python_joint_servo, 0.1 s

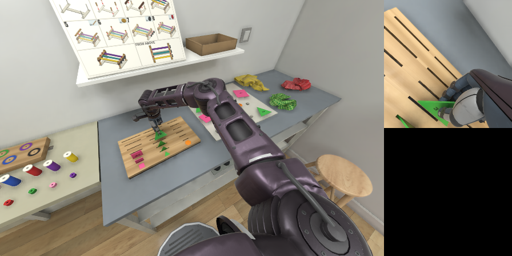R joints 93 19 -115 65 -89 64 -137, 588 -90 70, -41 -10 -91, 91 4 -41, 1, tips 12 33 104, 20 46 105, 5 46 104, -8 35 50, -18 34 46. Torso joints 643. Base. Head -28 47. Camera 122 -39 564, 60 -32 -73, -47 -88 0
arm.servo_j([1.620, 0.324, -1.999, 1.127, -1.561, 1.109, -2.389])
arm.gripper.move(0.001)
arm.move_thumb(0.012, 0.033, 0.104)
arm.move_index(0.020, 0.046, 0.105)
arm.move_middle(0.005, 0.046, 0.104)
arm.move_ring(-0.008, 0.035, 0.050)
arm.move_little(-0.018, 0.034, 0.046)
torso.move(0.643)
base.move(0.000, 0.000, 0.000)
head.move(-0.489, 0.819)

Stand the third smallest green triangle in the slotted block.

arm.servo_j([1.601, 0.296, -1.991, 1.104, -1.568, 1.087, -2.471])
arm.gripper.move(0.000)
arm.move_thumb(0.012, 0.035, 0.103)
arm.move_index(0.019, 0.044, 0.104)
arm.move_middle(0.005, 0.044, 0.103)
head.move(-0.491, 0.819)
